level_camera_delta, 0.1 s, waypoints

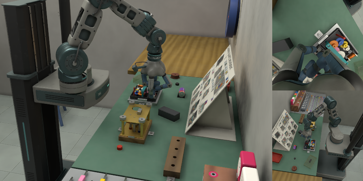R 83 566 1271, -1 100 0, 23 0 97, 8, tips 0 -17 158, -23 0 98, 0 11 157, -21 0 124. Base. Camera 617, 1 40 92, 100 -2 0

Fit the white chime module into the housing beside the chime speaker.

R500492501500500500507t500500500i500500500m500507500r500500500 B500500500
